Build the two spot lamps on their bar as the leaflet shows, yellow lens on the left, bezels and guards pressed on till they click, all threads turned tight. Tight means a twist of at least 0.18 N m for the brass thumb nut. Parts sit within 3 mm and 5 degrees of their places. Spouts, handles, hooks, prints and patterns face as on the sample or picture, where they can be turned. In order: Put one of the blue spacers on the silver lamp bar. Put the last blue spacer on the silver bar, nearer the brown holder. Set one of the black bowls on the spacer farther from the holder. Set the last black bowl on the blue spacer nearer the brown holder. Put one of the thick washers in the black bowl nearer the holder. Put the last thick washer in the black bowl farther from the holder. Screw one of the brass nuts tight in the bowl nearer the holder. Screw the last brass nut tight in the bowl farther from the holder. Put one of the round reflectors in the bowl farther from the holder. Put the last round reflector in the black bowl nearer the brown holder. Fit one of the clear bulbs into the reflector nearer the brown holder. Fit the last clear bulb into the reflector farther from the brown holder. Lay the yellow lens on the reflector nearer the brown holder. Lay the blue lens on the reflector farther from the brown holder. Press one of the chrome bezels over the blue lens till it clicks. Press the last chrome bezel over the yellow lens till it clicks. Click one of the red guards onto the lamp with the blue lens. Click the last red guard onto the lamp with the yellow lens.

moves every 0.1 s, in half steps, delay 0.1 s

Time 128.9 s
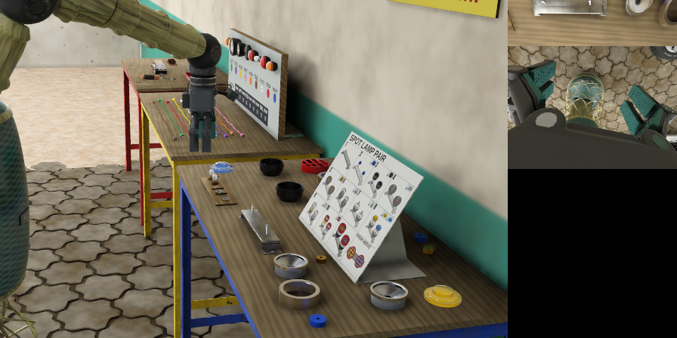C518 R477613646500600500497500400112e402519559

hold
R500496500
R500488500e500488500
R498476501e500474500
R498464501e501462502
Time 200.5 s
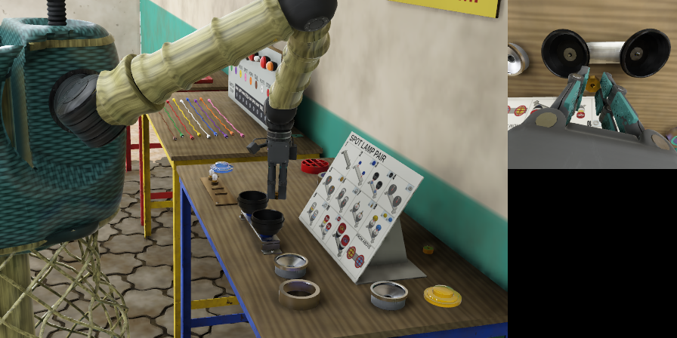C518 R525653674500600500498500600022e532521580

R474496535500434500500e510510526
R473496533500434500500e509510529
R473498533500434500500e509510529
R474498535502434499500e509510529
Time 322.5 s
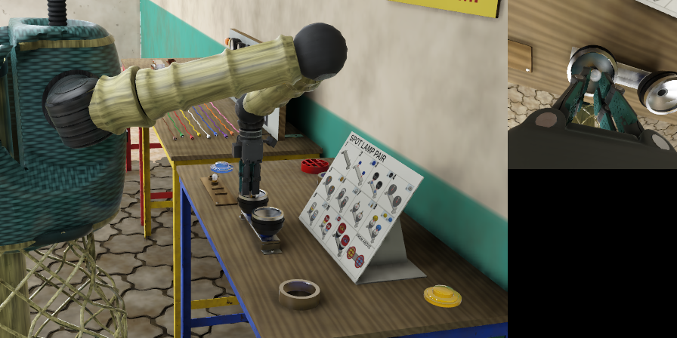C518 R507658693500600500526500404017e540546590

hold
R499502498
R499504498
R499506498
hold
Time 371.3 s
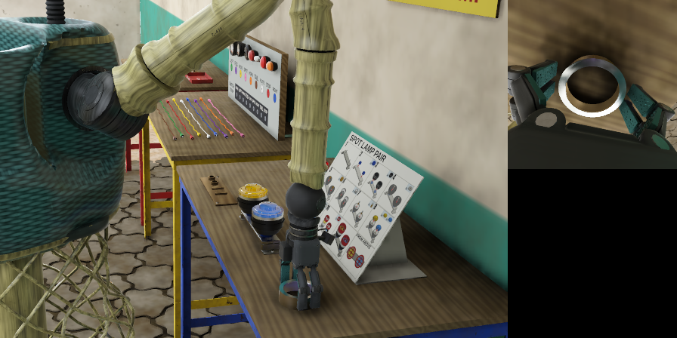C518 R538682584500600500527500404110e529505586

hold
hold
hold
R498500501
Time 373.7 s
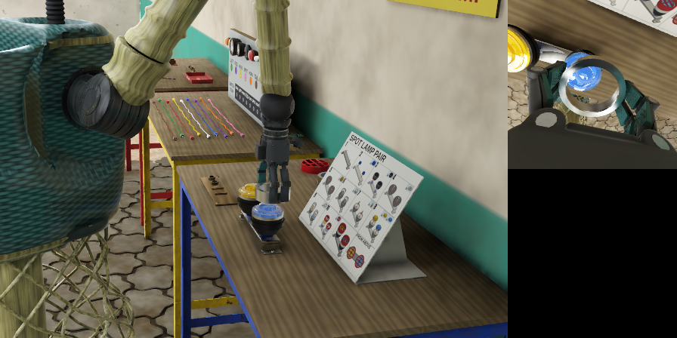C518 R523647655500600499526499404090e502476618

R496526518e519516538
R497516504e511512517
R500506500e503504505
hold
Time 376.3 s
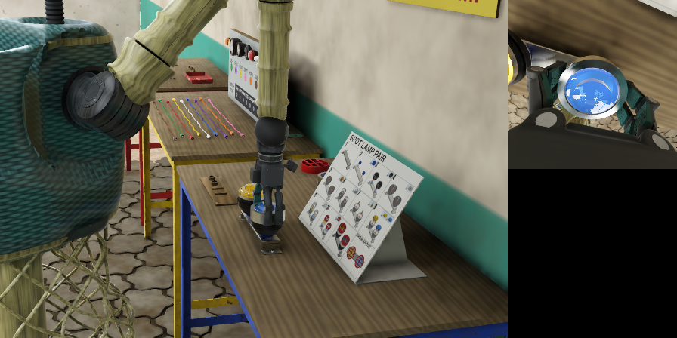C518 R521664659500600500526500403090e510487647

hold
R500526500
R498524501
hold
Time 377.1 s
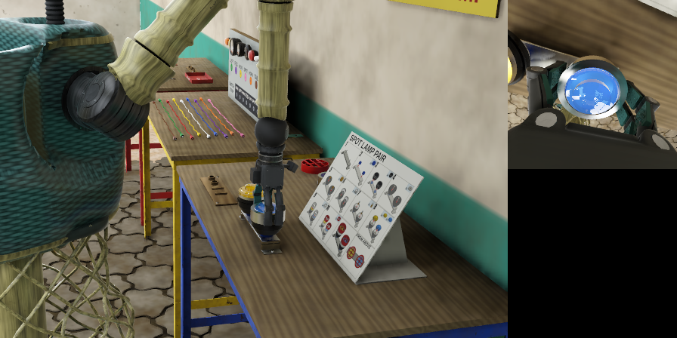C518 R521664659500600500526499403090e510487648

R498498501
R498496501
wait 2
R498498501500500500500
hold
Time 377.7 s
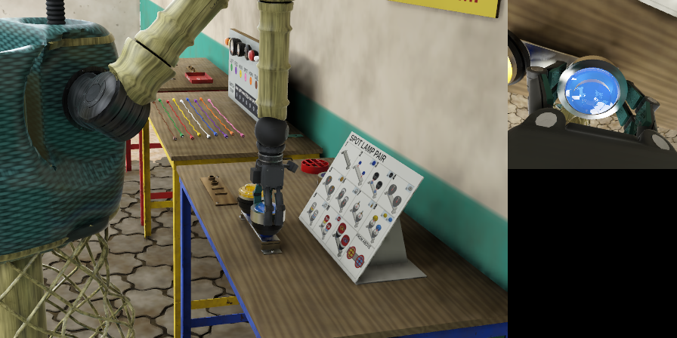C518 R521664659500600499526499403090e510487648

hold
hold
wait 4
R498500501500500500512
hold
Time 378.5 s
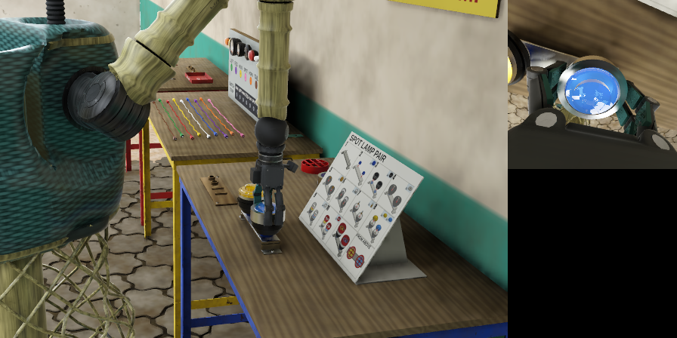C518 R521664659500600499526499403090e510487648

hold
hold
R500494500
R500476500
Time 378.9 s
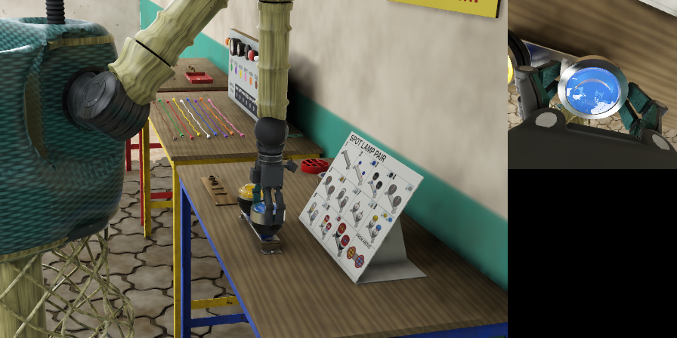C518 R521664659500600499526499403102e510487648

R501454502
R501428502
R502410508
R513408532500498500500
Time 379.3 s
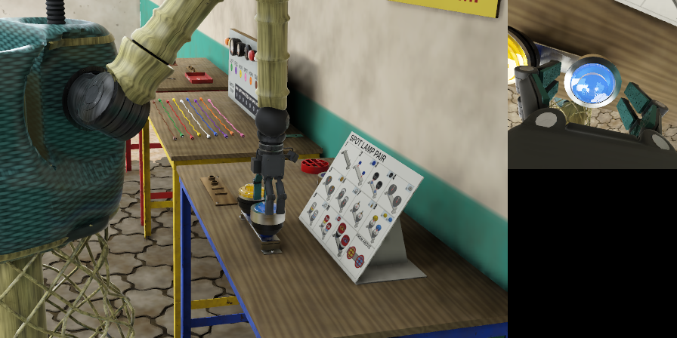C518 R521655659500600500526499403102e505480636

R526420559500498500508e480478419
R539454586e510504476
R547490605e532524533
R549512613e542536564
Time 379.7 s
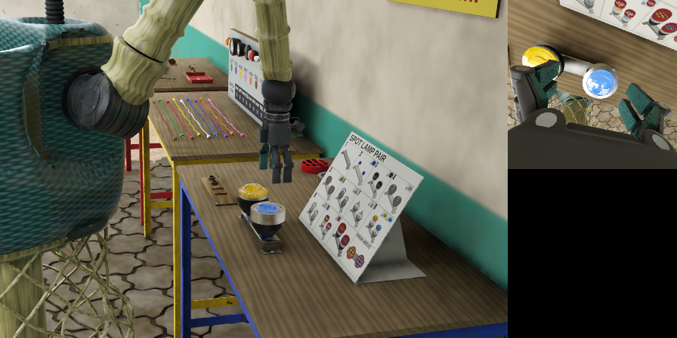C518 R526638670501600500526500404110e500475621

R550516614e542540568
R546516612e541544569
R548518611e539546570
R549520613502502499500e536548569
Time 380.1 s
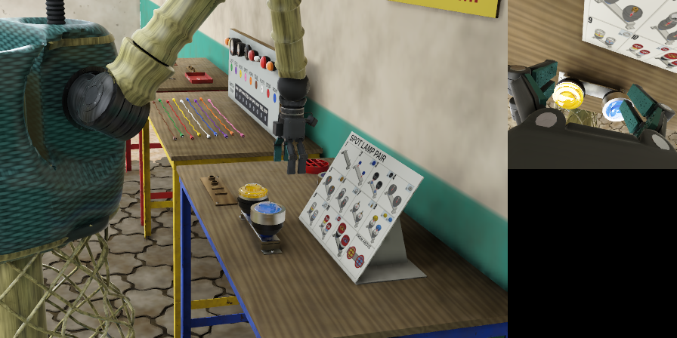C518 R536641694500600499527499404110e509483634

R549520613e533550568
R548520611e532552569
R548522611e528556571
R548524611e526560572
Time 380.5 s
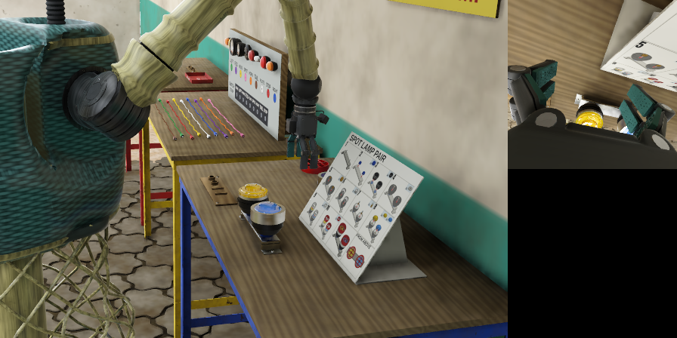C518 R547645718500600499526499403110e516493649

R549526613e524564572
R548528611e524568572
R547532609e522574572
R547536609e517580573
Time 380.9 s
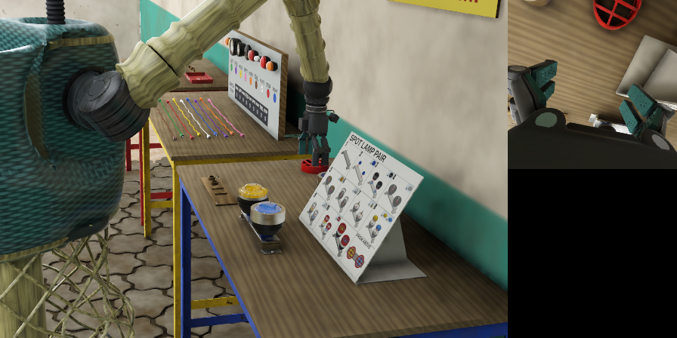C518 R557650741499600499526499403110e522507664

R547538609e514586575
R546542607e511592574
R548544606501500497500e508598573
R546546603
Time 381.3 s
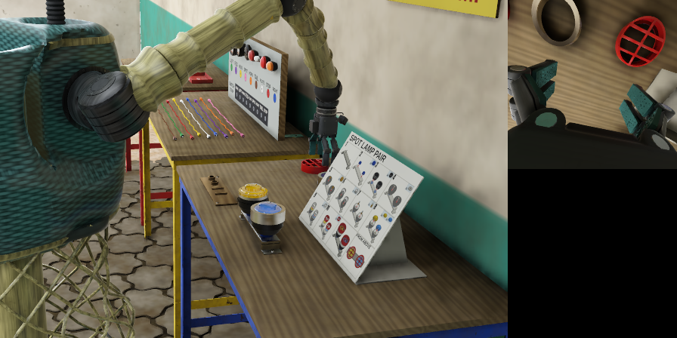C518 R567657764499600499526500403110e525525680

R542546596
R533544580
R525540562
R517534539
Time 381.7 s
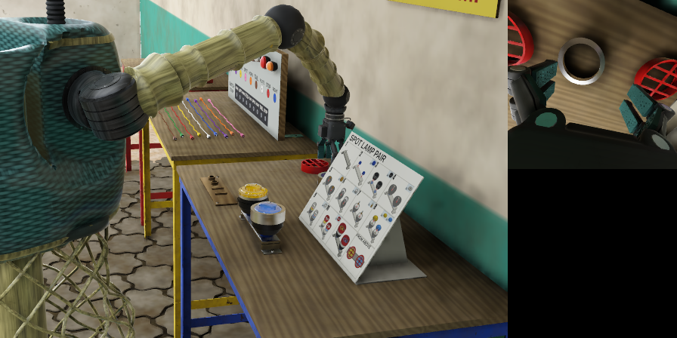C518 R576666784499600499526499404110e525547694

R509528520
R504516507
hold
hold
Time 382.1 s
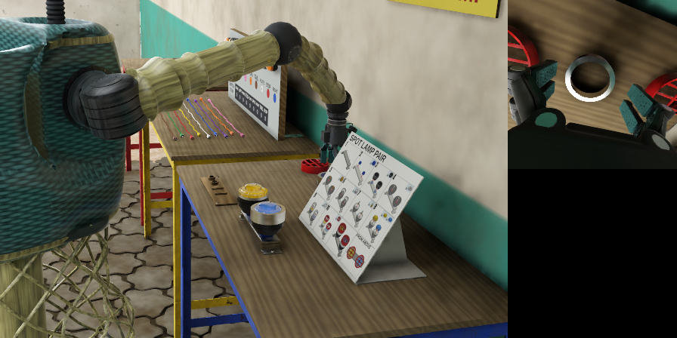C518 R579671790500600499527500404110e525557699

R498498501
hold
hold
R498508501
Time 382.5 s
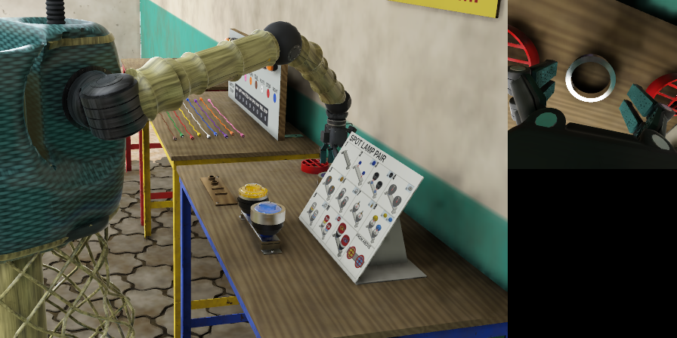C518 R578671790500600500527500404110e524556699

R497522502
R494534501
R494542501
R496538500
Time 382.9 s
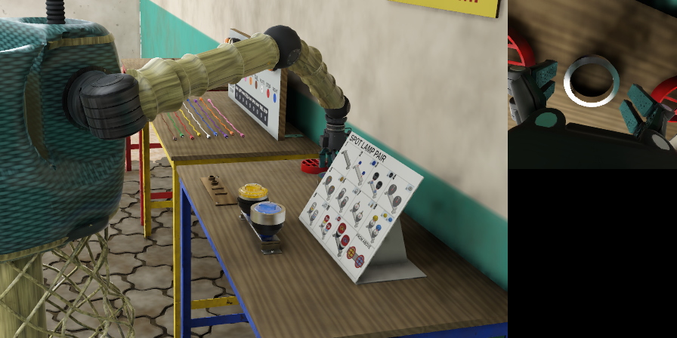C518 R578677790500600500527500404110e524559700

R498528501
R501514502
hold
hold
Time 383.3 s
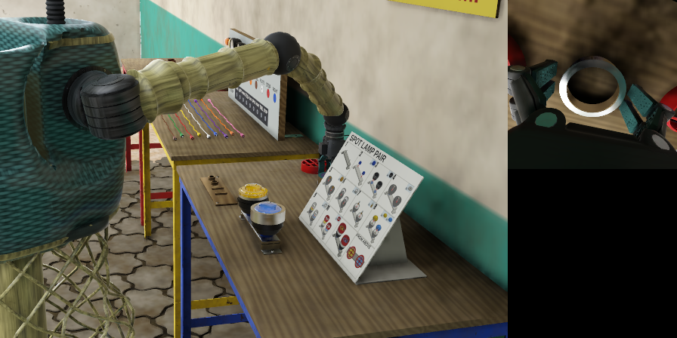C518 R578682790500600500527500404110e524563701

R499498498500502500469
hold
R500500500500500500500
R500500500
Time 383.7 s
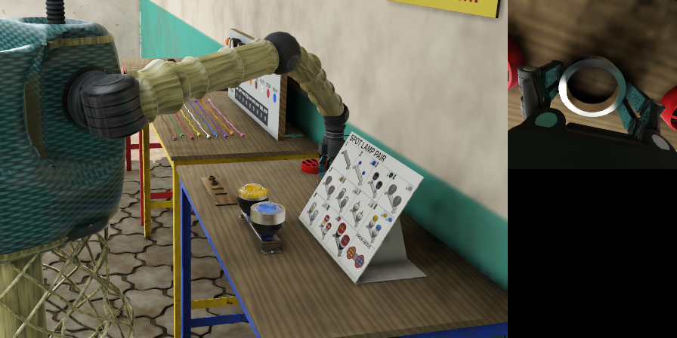C518 R577682790500600500526500403091e524563701

hold
hold
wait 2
R495480496e506482490
R490460485
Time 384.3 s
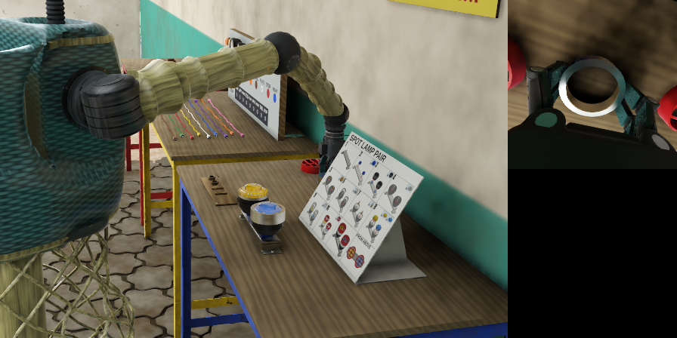C518 R577682790500600500526500403090e524563701

R471442461
R454440434
R441446414
R431458401e496386438
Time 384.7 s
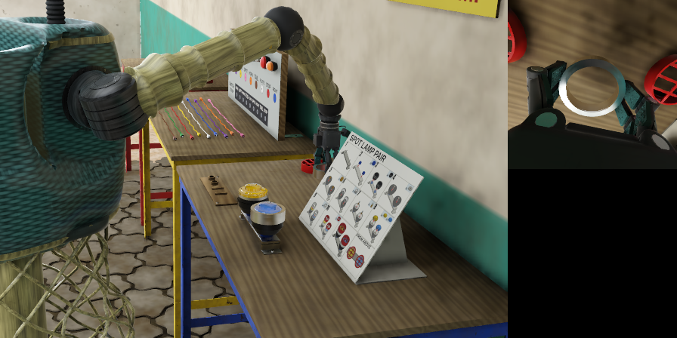C518 R571670780501600500526500403090e525546694

R428464396
R428464396
R428464396
R427466394499498503500e480416440
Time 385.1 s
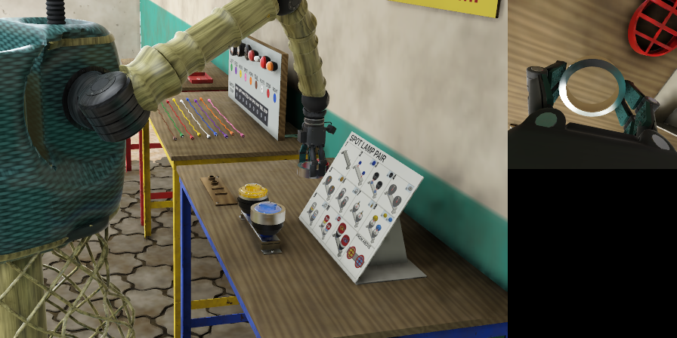C518 R556663758501600501526500403090e522522682

R429468393e478420439
R430468395e472424442
R428466396e465426446
R427466397e463430445
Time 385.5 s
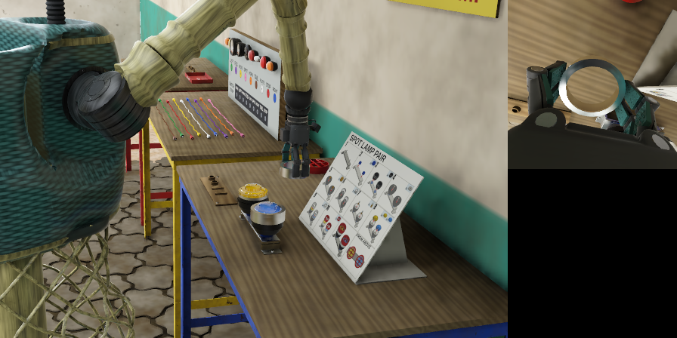C518 R541656735501600501526501404090e516504669

R428466396e458432445
R430468395e458436445
R430470395e457440446
R433474400
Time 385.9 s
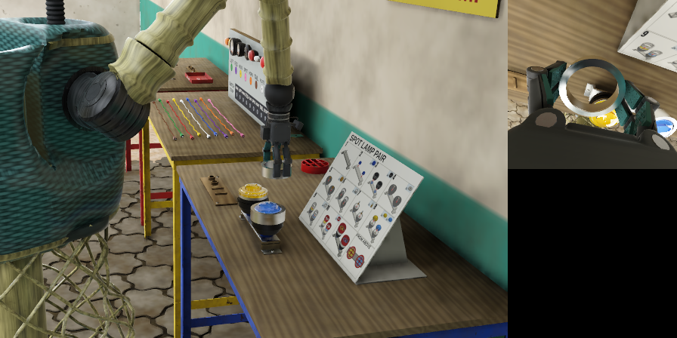C518 R526649713501600501526501403090e507489658

R443488413
R452504430
R472520458
R488526482
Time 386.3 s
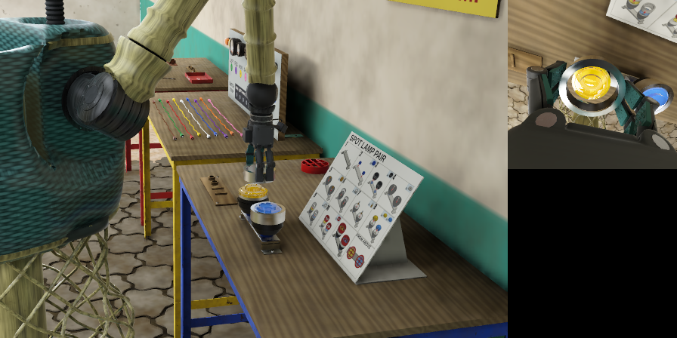C518 R514648696500600501526500403090e498480651

R497518495
hold
hold
hold
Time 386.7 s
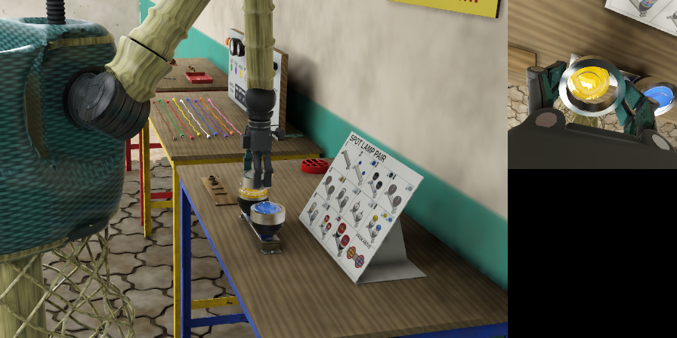C518 R513651695500600500526500403090e498481654

hold
R493512504
R484524504
R486528503
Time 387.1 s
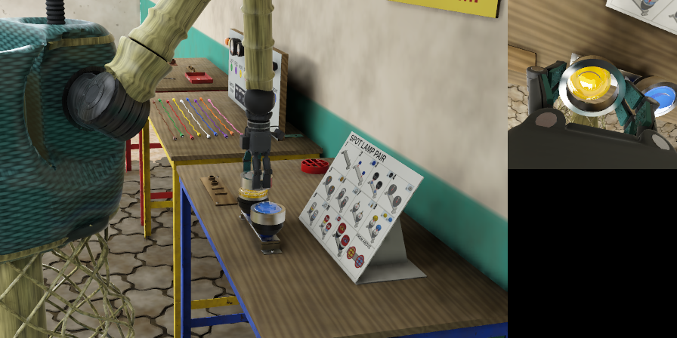C518 R512653695500600500526500403090e498481655

R492526502
R498526501
R500526500
R500524500
